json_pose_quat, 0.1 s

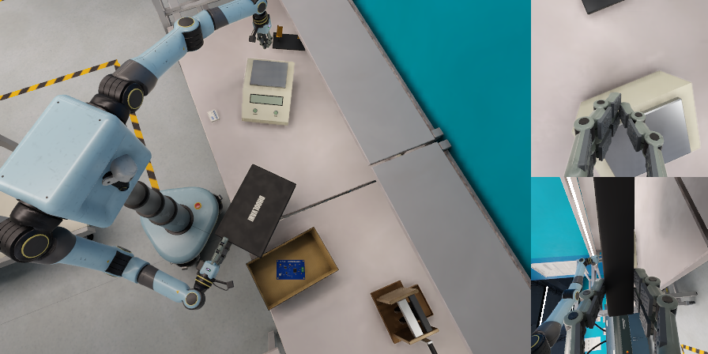R 457 -21 970, 4 99 -10, 0 -10 -99, 35. L 240 874 987, 17 7 -98, 98 -9 16, 0. Camera 649 -56 2103, -13 28 -95, 92 40 -1
{"right": {"position": [0.457, -0.021, 0.970], "rotation": [0.670, -0.742, 0.014, -0.014], "gripper": 0.035}, "left": {"position": [0.240, 0.874, 0.987], "rotation": [0.033, 0.733, 0.674, 0.085], "gripper": 0.000}}

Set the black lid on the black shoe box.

{"right": {"position": [0.497, -0.039, 0.984], "rotation": [0.666, -0.739, 0.075, -0.070], "gripper": 0.025}}
